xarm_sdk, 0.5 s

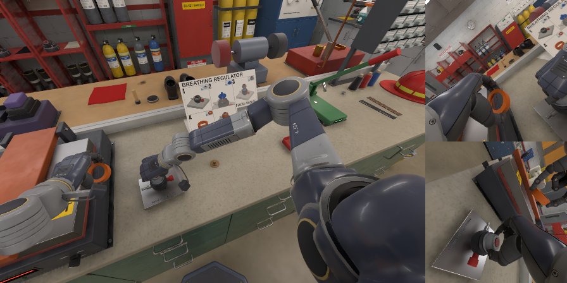R 495 46 95, 39 1 -92, 0 100 1, 21, tips 14 23 124, 15 72 125, 6 45 63, -10 43 56, -22 42 51. L 489 189 221, 40 -7 -91, -91 11 -41, 53, tips 14 -12 124, 24 -79 125, 6 -80 126, -10 -43 56, -22 -42 51. Base. Head -22 47. Camera 108 -29 652, 63 -26 -73, -38 -93 0
right.set_servo_cartesian([495.4, 46.2, 95.3, 179.3, 22.8, 179.5])
right.set_gripper_position(182)
right.move_thumb(13.9, 22.6, 123.9)
right.move_index(15.3, 71.5, 124.7)
right.move_middle(6.1, 44.7, 62.7)
right.move_ring(-10.2, 43.4, 55.7)
right.move_little(-21.9, 41.7, 50.8)
left.set_servo_cartesian([488.8, 189.1, 221.0, -155.8, -1.3, -97.4])
left.set_gripper_position(465)
left.move_thumb(13.6, -11.7, 124.1)
left.move_index(24.3, -78.8, 125.2)
left.move_middle(6.4, -79.6, 125.9)
left.move_ring(-9.9, -42.9, 55.7)
left.move_little(-22.1, -41.8, 51.1)
base.move(0.0, 0.0, 0.0)
head.move(-22.1, 47.1)

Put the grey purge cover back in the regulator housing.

right.set_servo_cartesian([496.3, 45.8, 99.4, 179.4, 22.6, 179.6])
right.set_gripper_position(46)
right.move_thumb(16.1, 36.0, 121.1)
right.move_index(16.3, 59.5, 122.1)
right.move_middle(6.1, 44.8, 62.7)
right.move_ring(-10.3, 43.7, 55.5)
right.move_little(-21.3, 41.3, 51.1)
left.set_servo_cartesian([488.7, 188.9, 221.1, -155.8, -1.3, -97.4])
left.set_gripper_position(334)
left.move_thumb(15.6, -31.7, 121.1)
left.move_index(23.5, -70.9, 124.2)
left.move_middle(6.2, -68.5, 123.7)
left.move_ring(-10.1, -42.3, 56.2)
left.move_little(-21.7, -41.8, 51.2)
base.move(-0.2, -0.2, 0.0)
